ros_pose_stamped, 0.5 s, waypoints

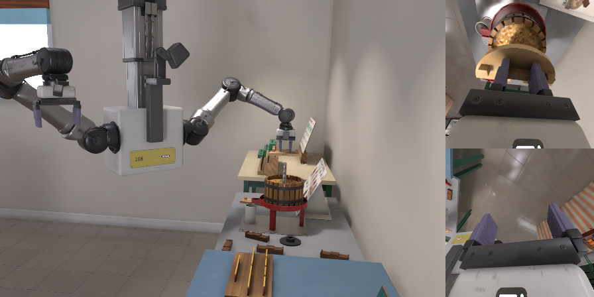R 381 -441 616, 0 0 -100, 0 -100 0, 94. L 150 712 395, 0 0 -100, 69 73 0, 37. Base. Camera 1588 -719 749, -80 58 -18, 58 81 2
right_pose: {position: {x: 0.3808, y: -0.4408, z: 0.6156}, orientation: {x: 1.000, y: 0.000, z: 0.000, w: 0.000}}
right_gripper: {position: 0.0940}
left_pose: {position: {x: 0.1499, y: 0.7123, z: 0.3949}, orientation: {x: 0.370, y: 0.929, z: 0.000, w: 0.001}}
left_gripper: {position: 0.0370}
base: {forward: 0.0000, left: 0.0000, turn_left: 0.000}

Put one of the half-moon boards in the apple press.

right_pose: {position: {x: 0.3808, y: -0.4407, z: 0.6156}, orientation: {x: 1.000, y: 0.000, z: 0.000, w: 0.000}}
left_pose: {position: {x: 0.1502, y: 0.7137, z: 0.3099}, orientation: {x: 0.369, y: 0.927, z: -0.026, w: 0.060}}
left_gripper: {position: 0.0272}
base: {forward: 0.0000, left: 0.0000, turn_left: -0.001}
